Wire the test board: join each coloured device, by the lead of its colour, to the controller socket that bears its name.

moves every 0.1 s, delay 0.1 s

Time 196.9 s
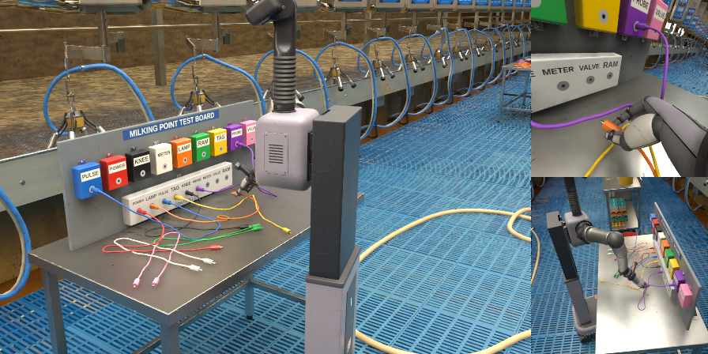C518 R474671742438578511518500598003t514529605i513551605m506538552r492536547e516569723

R498475499499503500500
R496458497498504500500
R493448494498505500500
R478456482496510500500
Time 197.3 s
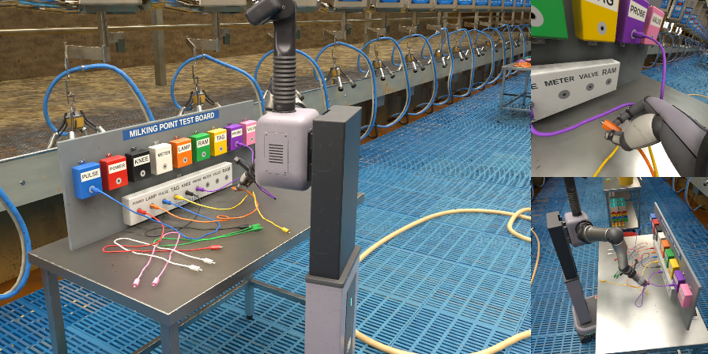C518 R473662741438578512521502598003t514529605i513551605m506538552r492536547e514555718

R462470470494516501500t500515495i502485495r500501500
R450476461492520501500t501518493i503483493
R448473459491520502500t501520492i503480492e466482476
R451463460491519502500t502522491i504478490e475477472
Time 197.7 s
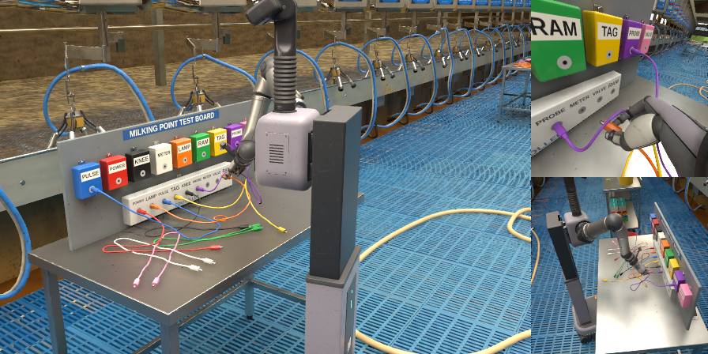C518 R460650732440578518540509591003t513529604i513551606m506538552r492536547e503546710

R455456466492517502500t503524489i502476488e485475472
R455458478494515502500t505524489i496477488e488480476
R456467490495512502500e487490484
R462481502496508502500i504475488e487500492
